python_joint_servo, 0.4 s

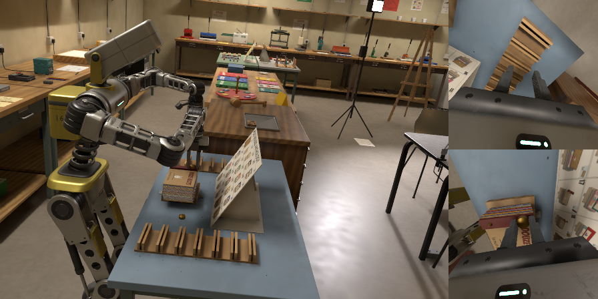R joints 72 0 -77 87 -109 101 166, 391 75 123, 0 0 -100, 99 11 0, 24. L joints 100 79 -98 119 -88 90 60, 360 345 173, 0 0 -100, -36 93 0, 40. Torso joints 437. Base. Camera 507 -1380 742, 0 94 -35, 99 3 10
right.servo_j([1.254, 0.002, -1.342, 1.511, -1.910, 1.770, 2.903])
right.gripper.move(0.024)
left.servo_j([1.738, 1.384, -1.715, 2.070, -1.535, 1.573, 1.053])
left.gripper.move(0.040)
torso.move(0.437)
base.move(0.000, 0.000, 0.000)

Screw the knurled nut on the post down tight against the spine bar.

right.servo_j([1.254, 0.002, -1.341, 1.511, -1.910, 1.771, 2.912])
right.gripper.move(0.045)
